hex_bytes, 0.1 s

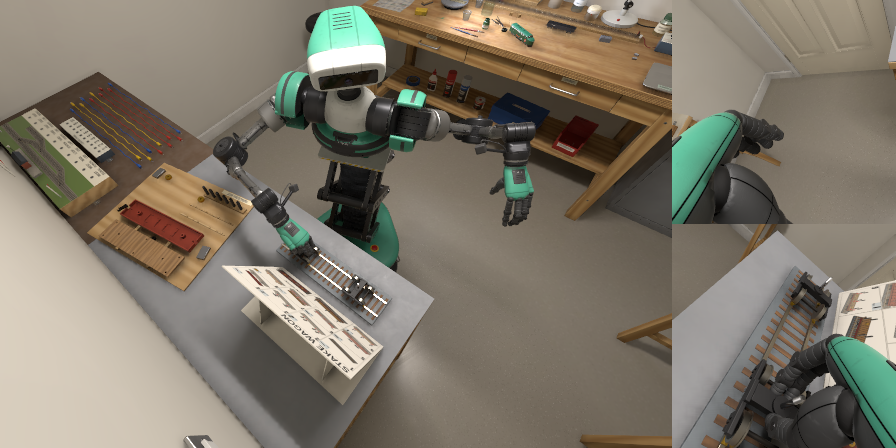R -160 931 517, 2 100 -1, 78 -2 -63, 13, tips 15 33 124, 23 61 125, 6 61 125, -10 43 56, -22 42 51. L 454 797 566, 0 100 1, -10 -1 100, 96, tips 15 12 123, 21 -106 124, 4 -106 125, -13 -107 122, -28 -104 102. Base. Camera 1826, -5 84 55, 100 5 0

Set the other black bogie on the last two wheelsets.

8007FF808800800800FFF800800800800800800800800800800800800800800800800800800800800800000800800800800800800800800800800800800800800800800800800
